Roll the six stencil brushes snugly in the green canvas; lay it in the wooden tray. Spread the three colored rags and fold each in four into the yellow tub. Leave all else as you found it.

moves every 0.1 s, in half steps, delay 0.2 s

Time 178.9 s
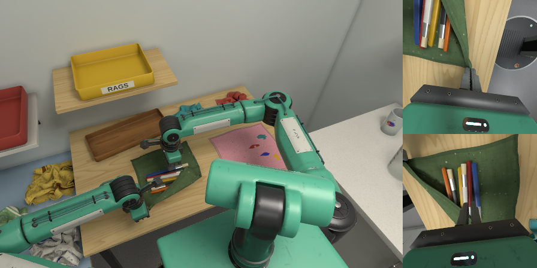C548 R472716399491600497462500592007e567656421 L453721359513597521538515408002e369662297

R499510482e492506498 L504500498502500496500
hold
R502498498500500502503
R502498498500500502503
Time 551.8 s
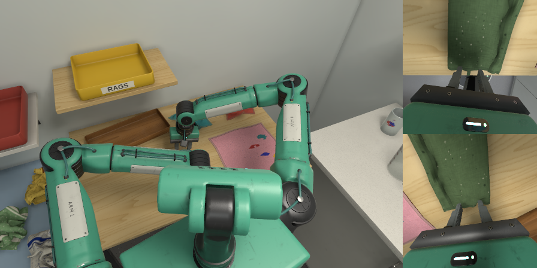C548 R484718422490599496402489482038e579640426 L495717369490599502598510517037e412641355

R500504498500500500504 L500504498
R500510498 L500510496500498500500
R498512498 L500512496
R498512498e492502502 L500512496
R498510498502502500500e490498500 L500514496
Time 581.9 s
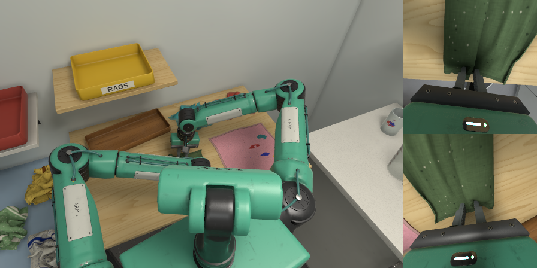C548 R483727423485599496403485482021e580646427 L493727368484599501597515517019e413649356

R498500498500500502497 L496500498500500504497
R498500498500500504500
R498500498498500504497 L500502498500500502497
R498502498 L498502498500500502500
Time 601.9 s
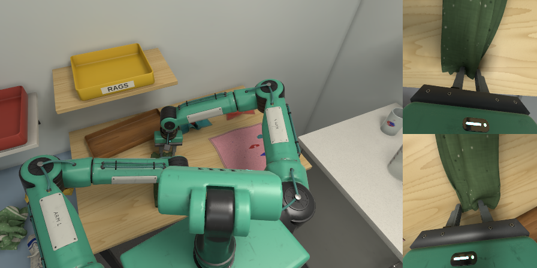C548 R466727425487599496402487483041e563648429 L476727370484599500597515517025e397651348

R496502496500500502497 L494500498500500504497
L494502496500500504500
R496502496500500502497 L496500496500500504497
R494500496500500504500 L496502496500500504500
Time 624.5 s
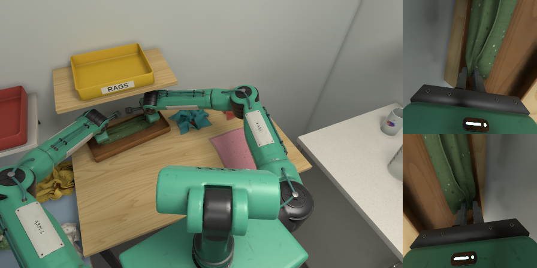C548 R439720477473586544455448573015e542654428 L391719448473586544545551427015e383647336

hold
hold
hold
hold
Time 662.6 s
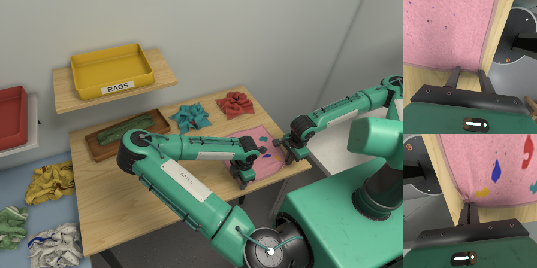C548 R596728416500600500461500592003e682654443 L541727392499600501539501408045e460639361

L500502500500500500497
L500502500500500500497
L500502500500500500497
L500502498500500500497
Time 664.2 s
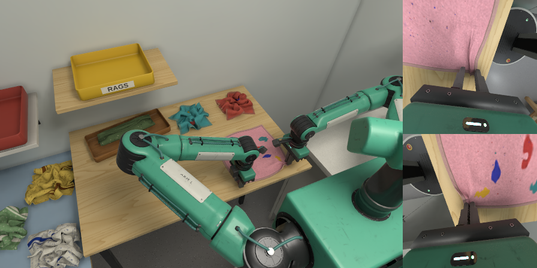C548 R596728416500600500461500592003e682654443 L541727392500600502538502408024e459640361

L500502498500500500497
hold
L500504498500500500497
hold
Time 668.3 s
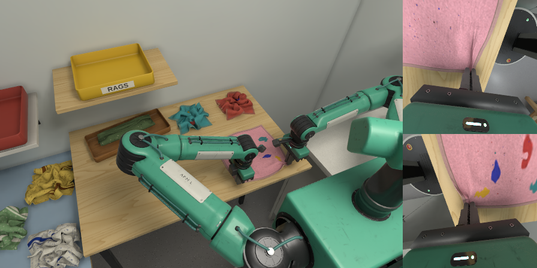C548 R596728416500600500461500592003e682654443 L540727393500600501538501408003e459640361

hold
L500504500
L500504502
L500502502
L500502500
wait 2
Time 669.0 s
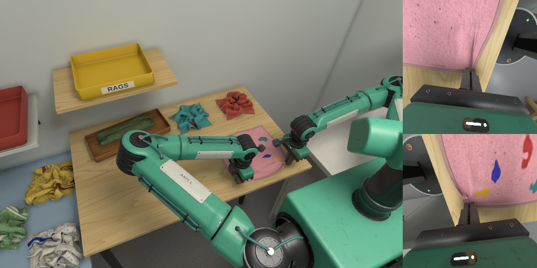C548 R596728416500600500461500592003e682654443 L540727394500600501539501408002e459640361

L500504498
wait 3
R502502500500500500504 L500504498500500500497
L500502500
R498492504 L496494502
R496480510500502500500 L494484506498500500504
R493468516498502500500 L491472512496500500500
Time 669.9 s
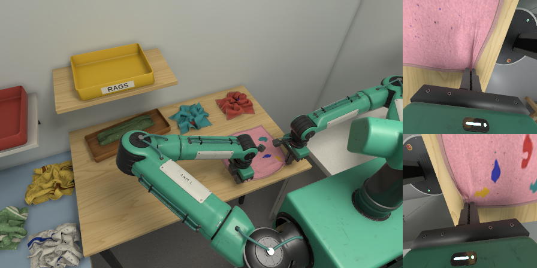C548 R596728416500600500461500592002e683654443 L540727394500600501539501408002e459640361

R491462520494500498500 L487464517494502498500
R489460527490500495500 L485462521490500496500
R488462531488500493500 L483464523488500495500
R486464533486500495500 L481468525486500493500
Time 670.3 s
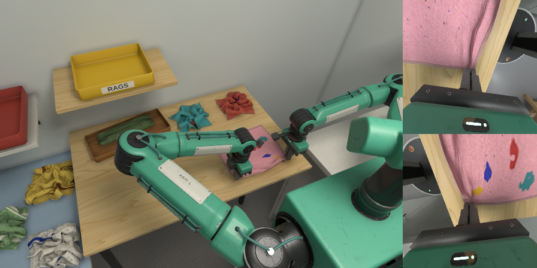C548 R594722420500600498462502592002e683651442 L538722397500600499538498408002e458638359

R488468533484500495500 L481470527486500493500
R486472537484500493500 L481474529484500493500
R484476539484500493500 L482478531482500493500e511500513
R484482543482500491500e468494508 L480482535482500493500
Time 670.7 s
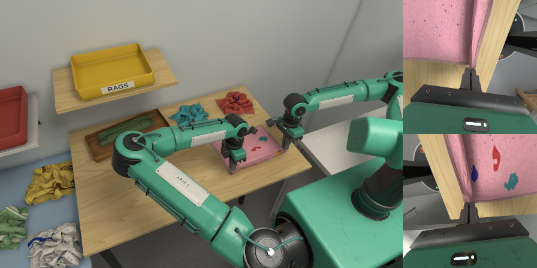C548 R591715427505599487462514591002e681649443 L534715402505599488538487408002e457637357

R484486543482500491500 L478486537482500493500
R484494545482500491500 L478494537480500493500
R484504543482500491500 L478504535480500495500
R484512543484500491500 L480512535482500495500
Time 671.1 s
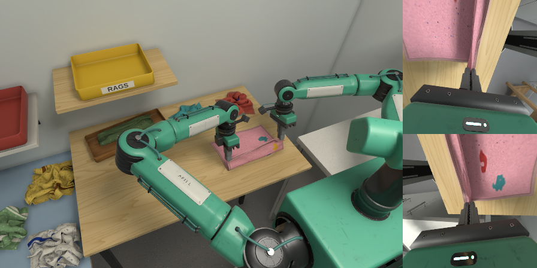C548 R588710436510596473463529588002e674648444 L530711410511596474537472411002e459638360

R486518543484500491500 L480516535482500493500
R488522541486500493500 L480520533484500495500
R488526539486500493500 L484524531484500497500e528526535
R490532537488500493500 L483528529486502497500e530524535
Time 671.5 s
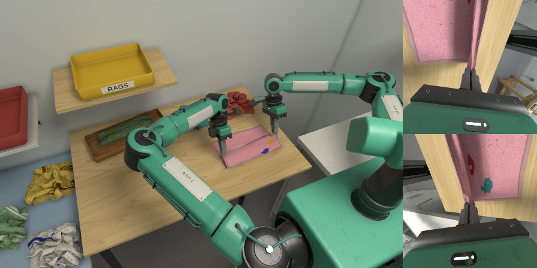C548 R583712446516590460465543583002e665652446 L526713419517590461534457416002e463644366

R492536532490500493500 L485532527486502497500
R493536528492500494500 L485534523490500496500
R493534526494500494500 L487530521492500498500
R497528518 L491524512
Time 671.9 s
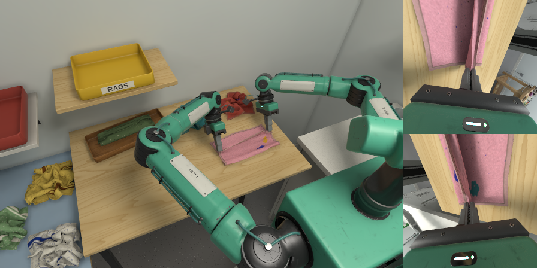C548 R580719454519584450468554578002e655658447 L523719426521585451532447422002e469649373

R501518512500498498500 L492518506496500502500
R502508504500498498500
R504504500
L496500496
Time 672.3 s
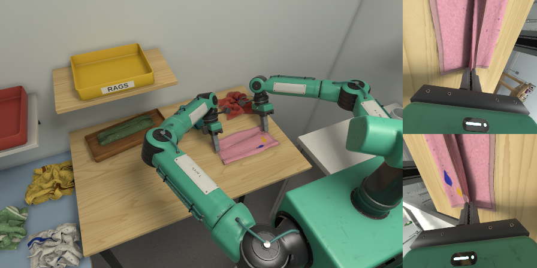C548 R578725458521582447468557576002e650662447 L521724430523582447531443424002e472654376

hold
L498500496
R502496502502500498500 L500496498500502502500
R500492502 L502494500
R500492500
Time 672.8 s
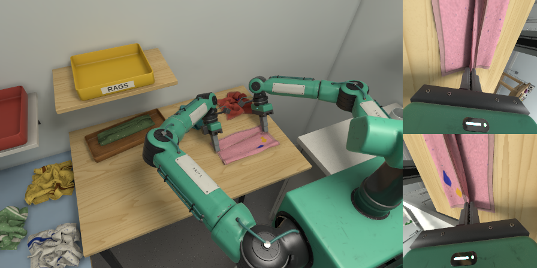C548 R578725458521582446468558575002e649662447 L521724430522582447531443424002e472655377

R502496498502500498500
hold
L500498496
R502498498502500500521 L500498496500500502521
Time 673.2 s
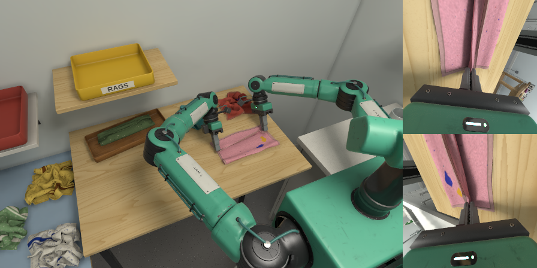C548 R577724459522582447469557576002e648662447 L521724431522582447531443424002e473654377

hold
hold
hold
hold
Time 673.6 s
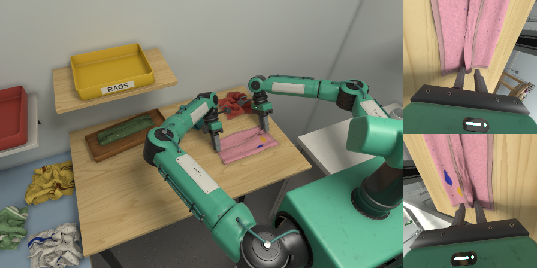C548 R578724459522582448469557576023e648661447 L521724431521582447531443424023e473654377

hold
R496496506506500502500e488490501 L498494508506500502500
R489492517512500505500 L495490520512500503500
R485488527518500509500 L489486529520500507500
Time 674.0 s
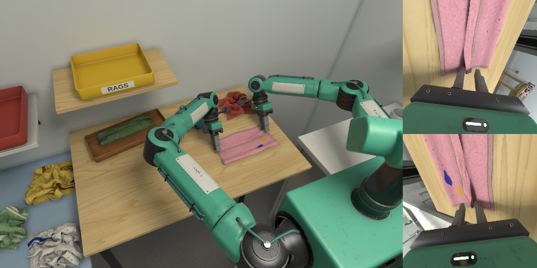C548 R578724459522582448469557576023e648661447 L521724431521582447532443424023e473654377

R486486531523500511500 L488486533524500509500e502476500
R486484531527500511500 L486484535527498511500
R487480527527500511500 L488482533527500511500
R493476518527500513500 L491476524529500511500
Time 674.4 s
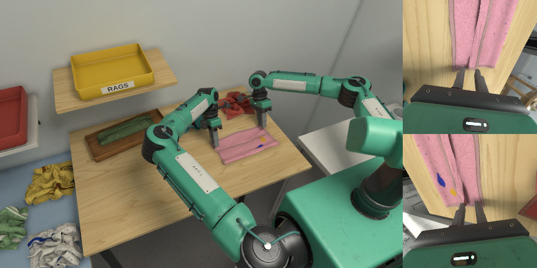C548 R574722465516590460466543584023e649658447 L519721438516590460534457416023e472650376

R496470508527498513500 L497470512529500511500
R498462502527500511500 L500464506527500511500
R498460500524500509500e524468497 L502462502522500509500
R500468500518500507500e518476497 L502468502518500507500
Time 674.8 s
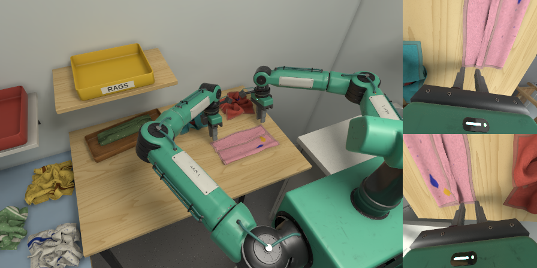C548 R573717469509597479462522590023e654652447 L517716442509598480537478410023e470644373

R500476500512500505500e512484497 L500476500512500505500
L500486500506500504500
R502494498
R502498498500500500500
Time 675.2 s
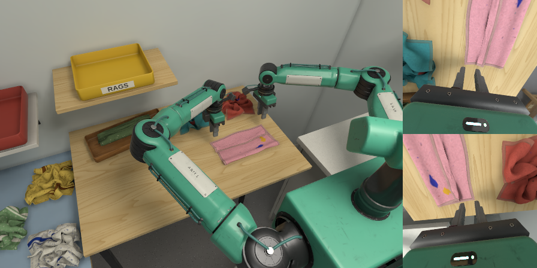C548 R573711469504600492462509592023e659647446 L517710443504600492538491408023e467638369

hold
R500498494502500500526 L504498496502500500526
R497500480506500504500 L515502489506500502500
R496504464512500505500 L527506481512500505500e500488496
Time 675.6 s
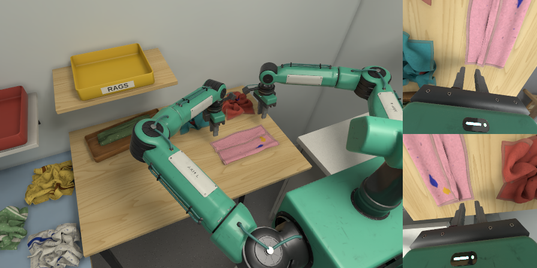C548 R573711469504600492462509592024e660646446 L517710443504600492538491408023e467638369

R498512452518500507500 L535514472518500509500
R497520446522500509500 L538522468522500509500
R502530450520500509500 L532532468520500507500
R504536462516500509500 L521536473516500505500
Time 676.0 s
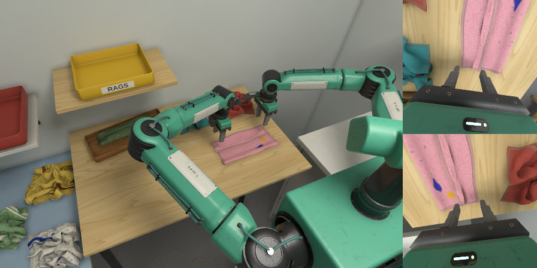C548 R572713462499600503462497592049e663646446 L523712439499600503538503408049e466635368

R505544476510500505500e508512500 L511542479508500504500
R505546484e498516502 L507544488e504516510
R502536494 L502536496
R500526500 L500524500
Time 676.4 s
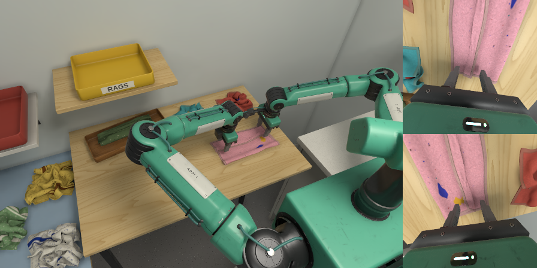C548 R573722454494599513462485592049e667647446 L527721434495599513538513409049e465637366

R500514500 L498512498
hold
L500498498
hold
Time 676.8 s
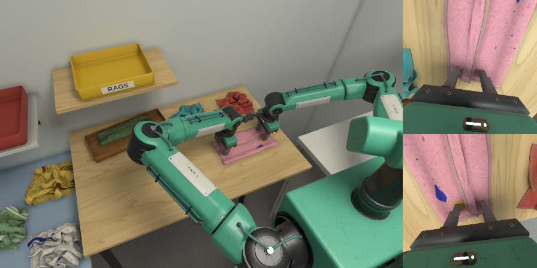C548 R573727455495599513462486592049e666650446 L527726434495599512538513408049e466639368

hold
hold
R498498502 L498498502
R498498504 L498498504502500502500
R496498508 L496498508
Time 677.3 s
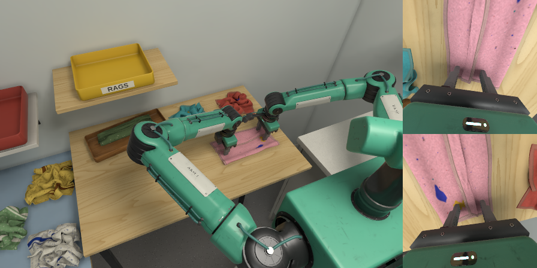C548 R573726455495599513462486592049e666650446 L527726434495599512538513408049e466639368

R495498510 L495498510
R495498512 L495498512
R495498512500498500500 L495498512
R497496512 L495496512
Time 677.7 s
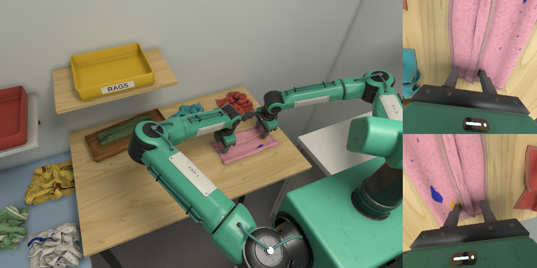C548 R572726457495599513462486592049e666651446 L526726437494599513538514409049e466639368

R496496510 L495494510
R496494510 L495494510
R496494508 L496494508
R496494506 L498494506
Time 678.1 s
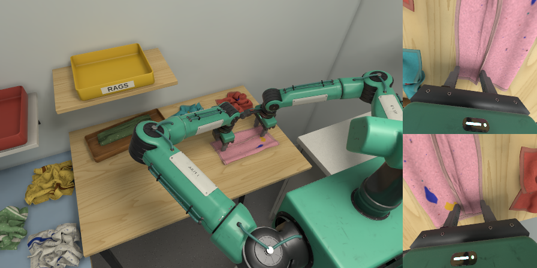C548 R571726460494599513461486591049e665651446 L525725440494599513538514409049e467640369

R498496504 L498494504
hold
hold
R500498498
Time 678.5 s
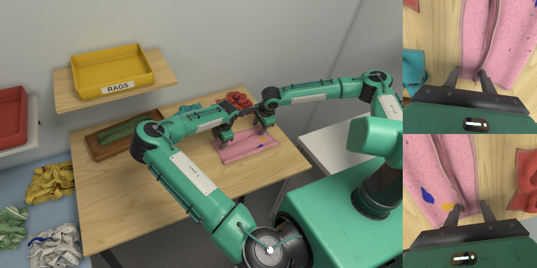C548 R570725462494599513461486591049e664651446 L524724441494599513538514409049e467640369

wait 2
R500496502 L498498502
R500496506 L496498504
R500496510 L494498506
R499498512500502500500 L494498508
R499498514 L493498510
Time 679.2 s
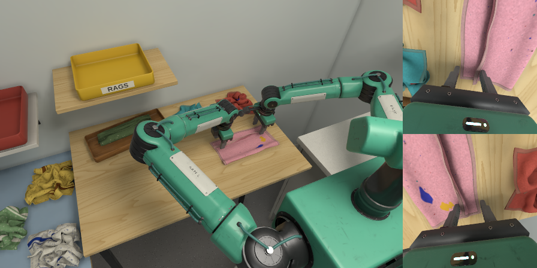C548 R570725463494599513462486591049e664651447 L523724442494599513538514409049e467640370

R501498516 L491498510
R501496514 L491498510
R501498512 L492498508e506498506
R501500514 L492500508
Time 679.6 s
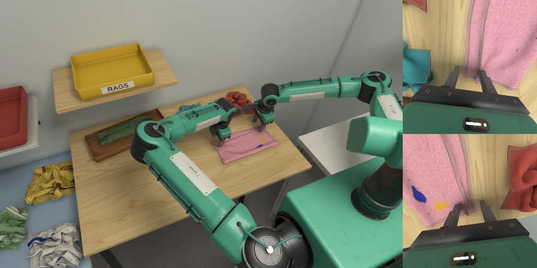C548 R570725466495599513462486592049e663651447 L522724445494599513538514409049e467641370

R501500514 L492500508
R501500512 L492502508
R501502512e492496500 L490502506
R500502510e492496500 L492502504
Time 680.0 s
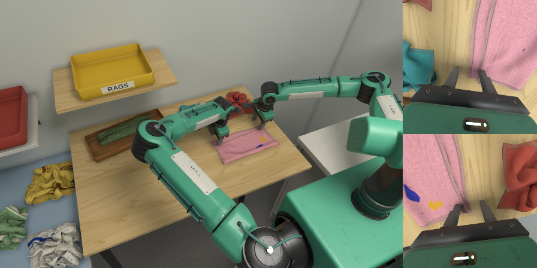C548 R570725470495599513462486592049e663652447 L520725447495599513538514409049e468640370

R500500504e494500500 L496500502
R502500500e496504500 L498498500
R502498500e496504500
Re494508502 L500498498
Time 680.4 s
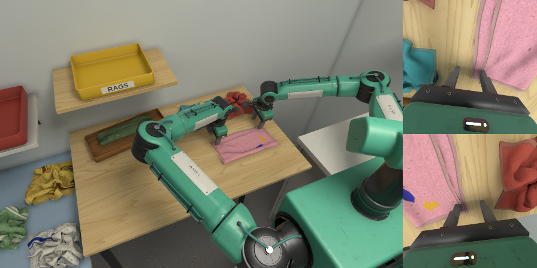C548 R570726472494599513462486592049e662651447 L519725448495599513538514409049e468641371

hold
hold
hold
hold
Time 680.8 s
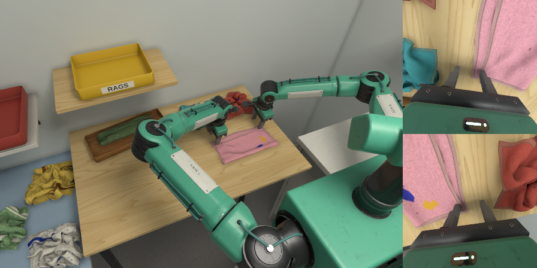C548 R570726472495599513462486592049e662651447 L518725449494599513538514409049e468640371

R500496498
R500496498
R500496498
hold
hold
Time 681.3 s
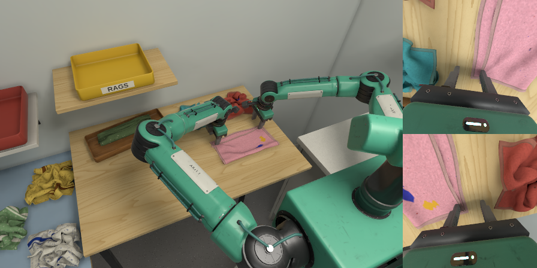C548 R570726472494599513462486592049e662652447 L518725449494599513538514409049e468641371

R498486502 L498486502
R498476504 L498474506
R498470502498498498500 L498470504500500498500
R500470498 L500470500498500498500
R502470496496500498500 L500468496496500498500
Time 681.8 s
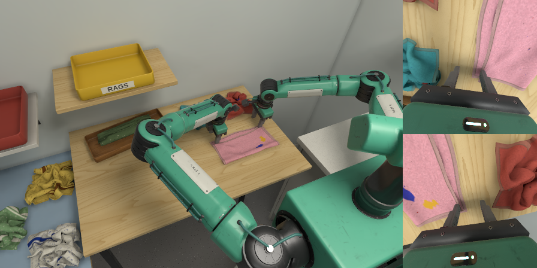C548 R569723473494599513462486592049e662651447 L518723449495599513538514409049e468640371

R504472494 L504470494496500498500
R504482496498500498500 L504482494
hold
R500498498 L500498498
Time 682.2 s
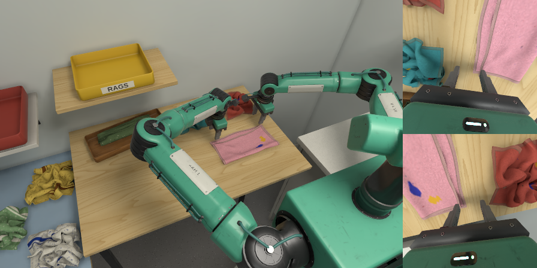C548 R569717472496599510462489592049e662648447 L518717449496599511538511408049e468638370

hold
R500498496 L502500496
R500504490 L506504492
R499510482502500502500 L511512487502500502500
